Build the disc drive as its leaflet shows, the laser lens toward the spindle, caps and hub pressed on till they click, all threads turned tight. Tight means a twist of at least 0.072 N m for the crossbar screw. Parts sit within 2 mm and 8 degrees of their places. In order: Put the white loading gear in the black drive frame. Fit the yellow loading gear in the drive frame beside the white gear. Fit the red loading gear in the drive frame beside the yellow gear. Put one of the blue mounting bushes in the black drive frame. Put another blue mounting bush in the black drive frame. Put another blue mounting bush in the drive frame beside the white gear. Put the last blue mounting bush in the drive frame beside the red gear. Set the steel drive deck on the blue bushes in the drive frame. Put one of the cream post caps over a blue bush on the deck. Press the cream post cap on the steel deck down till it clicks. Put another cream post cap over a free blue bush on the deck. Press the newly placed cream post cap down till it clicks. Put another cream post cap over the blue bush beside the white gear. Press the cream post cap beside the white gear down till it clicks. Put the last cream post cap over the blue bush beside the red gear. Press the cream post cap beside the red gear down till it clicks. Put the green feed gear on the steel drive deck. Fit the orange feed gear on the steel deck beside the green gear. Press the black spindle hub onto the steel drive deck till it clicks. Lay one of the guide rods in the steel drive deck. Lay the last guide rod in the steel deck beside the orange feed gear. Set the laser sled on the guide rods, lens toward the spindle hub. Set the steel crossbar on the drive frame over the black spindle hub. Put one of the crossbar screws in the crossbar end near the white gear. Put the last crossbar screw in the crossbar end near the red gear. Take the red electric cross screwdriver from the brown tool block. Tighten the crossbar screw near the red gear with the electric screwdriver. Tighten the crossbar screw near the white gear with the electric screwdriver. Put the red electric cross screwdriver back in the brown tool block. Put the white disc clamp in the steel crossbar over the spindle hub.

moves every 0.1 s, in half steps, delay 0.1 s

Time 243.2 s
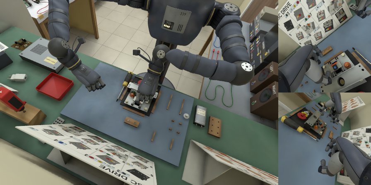C557 R461650350500600500591500459017t517525607i517570608m506543574r490540566l479539560e427581432 L517653340498600499541502591030t516485610i516423608m506456574r490460566l478461559e607603342

L494512469500508500500t501490499i500505500
L496514466500508500500t501490499i501505500
L495514464500508500500t501493500i501504500
L493516465500508500500t499503500i500502499
